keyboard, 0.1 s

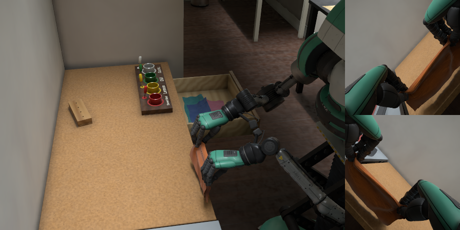R 79 851 1081, -42 91 -5, -84 -41 -36, 0, tips 14 40 125, 18 52 126, 3 49 125, -12 47 121, -28 49 109. L 100 852 910, -41 91 -6, 91 40 -13, 0, tips 13 -37 125, 21 -49 125, 4 -49 126, -12 -47 122, -28 -49 109. Base. Camera 1763, -1 56 83, 100 1 0

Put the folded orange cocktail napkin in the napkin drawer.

R> a3 r5 l2 L> a2 r5 l2
